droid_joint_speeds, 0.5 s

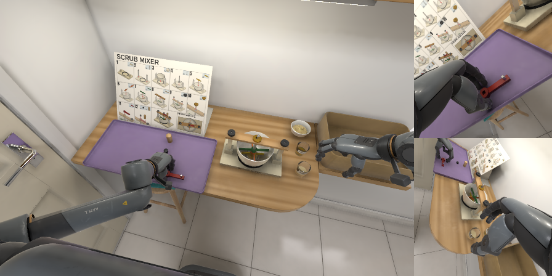R joints 5 79 -19 120 86 -49 -22, 491 -291 194, 0 0 -100, 62 79 0, 62, tips 16 7 124, 27 86 125, 6 86 124, -13 40 67. L joints -4 55 -46 112 -4 -45 65, 447 236 21, 2 0 -100, -100 6 -2, 32, tips 17 -22 124, 26 -71 125, 6 -71 125, -13 -40 66. Torso joints 808. Base. Head 11 53. Camera 123 15 715, 59 12 -80, 20 -98 0

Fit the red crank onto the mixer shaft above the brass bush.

[0.00, 0.00, 0.00, 0.00, 0.00, 0.00, 0.00, 0.36, 0.000, 0.000, 0.000, 0.000, 0.000, 0.000, 0.000, 0.000, 0.000, 0.000, 0.000, 0.000, 0.00, 0.00, 0.00, 0.00, 0.00, 0.00, 0.00, 0.80, 0.000, -0.014, 0.000, -0.003, 0.015, 0.000, 0.000, 0.015, -0.001, 0.000, 0.000, 0.000, 0.000, 0.000, 0.000, 0.000, 0.00, 0.00]
